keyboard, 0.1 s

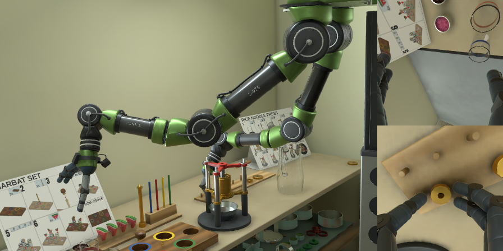R 75 711 1996, 3 100 1, 90 -4 44, 35, tips 0 -27 145, 12 26 147, -12 26 147. L -378 469 1380, -48 87 8, 51 35 -79, 126, tips 0 75 145, 12 -74 147, -12 -74 147. Base. Camera 744, -1 20 98, 100 5 0

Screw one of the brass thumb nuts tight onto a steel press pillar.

-
